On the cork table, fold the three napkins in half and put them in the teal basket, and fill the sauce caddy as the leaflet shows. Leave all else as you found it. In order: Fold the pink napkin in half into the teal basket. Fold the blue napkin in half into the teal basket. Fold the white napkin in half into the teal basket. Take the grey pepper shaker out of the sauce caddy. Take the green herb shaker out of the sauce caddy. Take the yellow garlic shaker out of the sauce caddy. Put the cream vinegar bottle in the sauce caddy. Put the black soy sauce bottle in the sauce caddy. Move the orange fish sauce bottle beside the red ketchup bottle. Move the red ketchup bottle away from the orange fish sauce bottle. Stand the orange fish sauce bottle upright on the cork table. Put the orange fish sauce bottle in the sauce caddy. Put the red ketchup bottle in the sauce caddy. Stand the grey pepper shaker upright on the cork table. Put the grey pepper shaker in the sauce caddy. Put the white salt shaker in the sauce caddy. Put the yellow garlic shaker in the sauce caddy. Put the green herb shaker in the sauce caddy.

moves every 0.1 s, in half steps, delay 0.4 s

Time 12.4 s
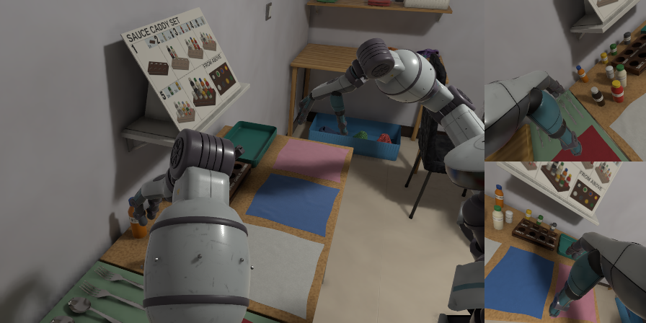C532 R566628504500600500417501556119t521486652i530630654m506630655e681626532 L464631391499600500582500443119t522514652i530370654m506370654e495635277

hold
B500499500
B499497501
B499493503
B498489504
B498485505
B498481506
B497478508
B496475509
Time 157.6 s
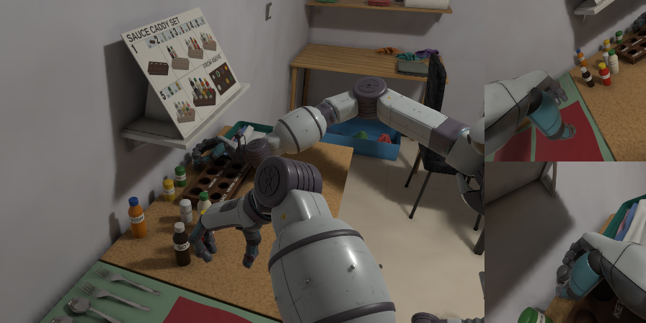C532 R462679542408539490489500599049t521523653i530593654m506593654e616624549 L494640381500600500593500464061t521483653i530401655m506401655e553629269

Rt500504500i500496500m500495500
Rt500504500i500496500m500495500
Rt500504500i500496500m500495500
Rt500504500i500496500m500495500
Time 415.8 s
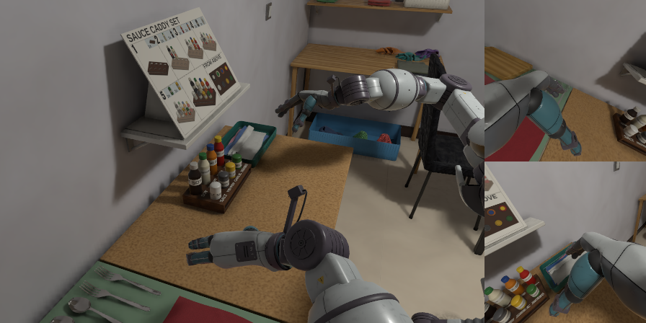C532 R545643545429567478471500596119t521487652i530630654m506630655e698627567 L493643392483567572597500524119t521514652i530370654m506370655e570636254

hold
hold
hold
hold
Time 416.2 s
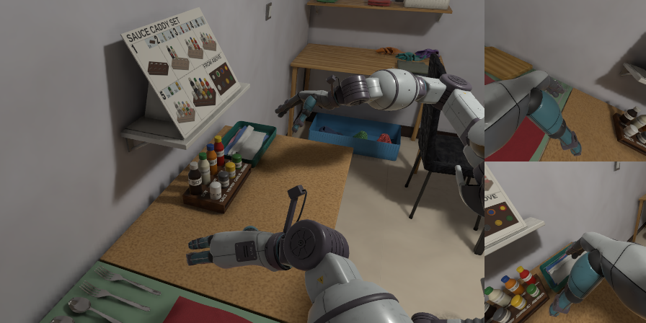C532 R545643545429567478471500596119t521487652i530630654m506630655e698627567 L493643392483567572597500524119t521514652i530370654m506370655e570636254

hold
hold
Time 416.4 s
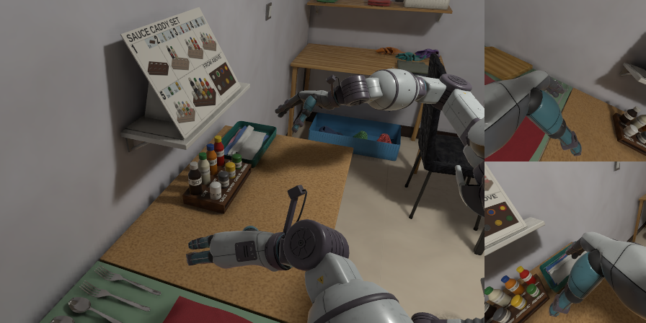C532 R545643545429567478471500596119t521487652i530630654m506630655e698627567 L493643392483567572597500524119t521514652i530370654m506370655e570636254

hold
hold
hold
hold
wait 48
done
